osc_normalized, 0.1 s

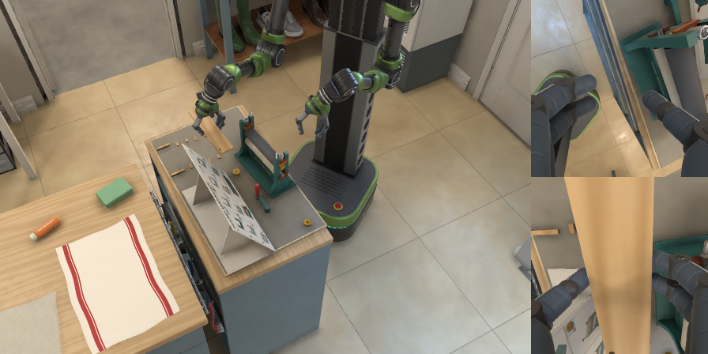R 603 -273 1058, 0 0 -100, -89 46 0, 52, tips 0 -34 145, 12 34 147, -12 34 146. L 473 92 1111, 27 -8 -96, 55 -81 22, 44, tips 0 31 146, 12 -30 147, -12 -30 146. Base. Camera 1703 660 2571, -52 -33 -79, -51 86 -2

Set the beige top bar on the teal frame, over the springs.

[0.010, 0.140, 0.057, -0.007, -0.011, 0.011, 0.42, 0.000, 0.000, 0.000, 0.000, 0.000, 0.000, 0.000, 0.000, 0.000, 0.000, 0.000, 0.000, 0.000, 0.000, 0.000, 0.29, 0.000, 0.000, 0.000, 0.000, 0.000, 0.000, 0.000, 0.000, 0.000, 0.000, 0.000, 0.000]
